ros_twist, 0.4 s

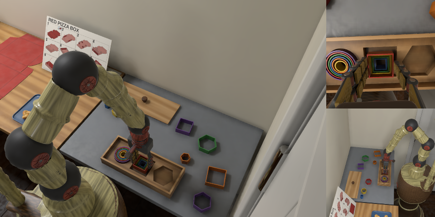R 328 -142 58, 0 0 -100, -15 -99 0, 59. Base. Camera -272 -452 1253, 59 21 -78, 34 -94 0

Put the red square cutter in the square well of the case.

twist: {linear: {x: -0.001, y: -0.002, z: -0.021}, angular: {x: 0.00, y: 0.00, z: 0.00}}
gripper: {position: 0.054}
cmd_vel: {linear: {x: 0.000, y: 0.000}, angular: {z: 0.000}}
